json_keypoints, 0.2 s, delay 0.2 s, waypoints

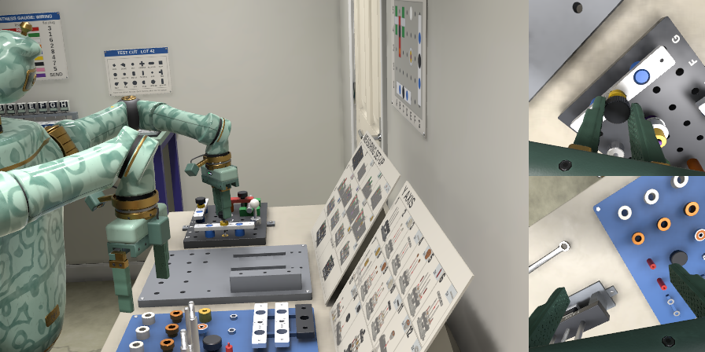R 447 -238 167, -1 0 -100, 17 99 0, 110. L 436 408 68, 3 0 -100, -64 76 -2, 26. Base. Camera 785 -1147 599, -15 95 -27, 99 14 -6
{"right": {"points": [448.1, -238.7, 287.4, 436.3, -302.5, 167.3, 458.6, -174.4, 167.5]}, "left": {"points": [431.8, 407.9, 187.6, 420.9, 425.7, 67.2, 450.7, 390.5, 68.1]}, "base": [0.0, 0.0, 0.000]}

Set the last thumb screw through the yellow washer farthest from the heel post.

{"right": {"points": [448.0, -239.3, 287.1, 436.2, -303.1, 167.0, 458.6, -175.0, 167.2]}, "left": {"points": [432.4, 407.9, 186.1, 429.0, 415.3, 65.9, 442.1, 399.7, 66.3]}}
